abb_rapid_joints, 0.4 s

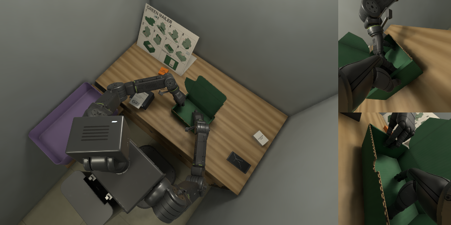R joints 20 15 -40 88 30 -56 -9, 497 -24 33, 2 2 -100, 71 70 3, 81, tips 12 -7 102, 20 88 104, 5 90 105, -8 34 56, -18 33 50. L joints 37 31 -48 79 80 -69 -64, 495 118 72, 0 -1 -100, -2 100 -1, 3, tips 14 -31 103, 21 -47 104, 5 -47 103, -9 -36 47, -18 -35 43. Torso joints 805. Base. Camera 131 -141 1223, 23 22 -95, 70 -72 1
T_ROB_R: MoveAbsJ [20.3,15.2,-39.6,87.9,29.7,-56.3,-8.8], vmax, fine, tool0;
T_ROB_R: g_MoveTo 80.6;
T_ROB_R: Set_thumb [12.2,-7.2,102.5];
T_ROB_R: Set_index [19.9,88.4,104.5];
T_ROB_R: Set_middle [4.8,90.1,105.3];
T_ROB_R: Set_ring [-8.3,34.1,55.7];
T_ROB_R: Set_little [-18.2,33.3,49.6];
T_ROB_L: MoveAbsJ [36.9,31.3,-48.1,79.3,79.8,-68.9,-64.2], vmax, fine, tool0;
T_ROB_L: g_MoveTo 3.0;
T_ROB_L: Set_thumb [13.9,-31.4,103.0];
T_ROB_L: Set_index [20.7,-46.7,104.4];
T_ROB_L: Set_middle [5.4,-47.2,102.9];
T_ROB_L: Set_ring [-8.5,-36.2,47.3];
T_ROB_L: Set_little [-18.5,-34.6,42.9];
Set_torso [804.7];
Set_base [0.0,0.0,0.0];

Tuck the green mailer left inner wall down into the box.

T_ROB_R: MoveAbsJ [20.3,14.8,-40.0,85.6,29.7,-56.4,-8.9], vmax, fine, tool0;
T_ROB_R: g_MoveTo 68.9;
T_ROB_R: Set_thumb [17.4,-6.1,102.8];
T_ROB_R: Set_index [19.9,88.6,105.0];
T_ROB_R: Set_middle [4.8,71.6,107.3];
T_ROB_R: Set_ring [-8.3,34.1,55.8];
T_ROB_R: Set_little [-18.3,33.1,49.1];
T_ROB_L: MoveAbsJ [37.8,30.4,-50.0,78.3,76.8,-69.3,-62.3], vmax, fine, tool0;
T_ROB_L: g_MoveTo 0.3;
T_ROB_L: Set_thumb [18.5,-68.3,79.1];
T_ROB_L: Set_index [15.9,-26.9,94.4];
T_ROB_L: Set_middle [4.3,-31.2,94.7];
T_ROB_L: Set_ring [-8.6,-36.4,47.2];
T_ROB_L: Set_little [-18.2,-34.6,42.8];
Set_torso [803.0];
